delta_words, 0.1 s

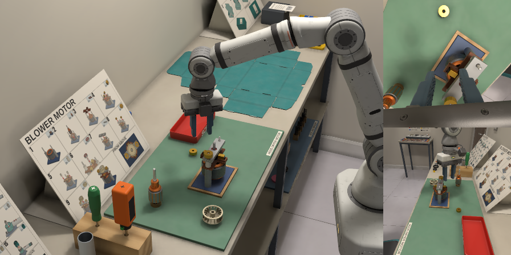R 27 900 1340, 0 100 1, 97 0 26, 36. Camera 1067, 0 55 83, 100 0 0

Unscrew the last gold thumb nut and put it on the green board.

R right 8 up 4 near 31 cw 26
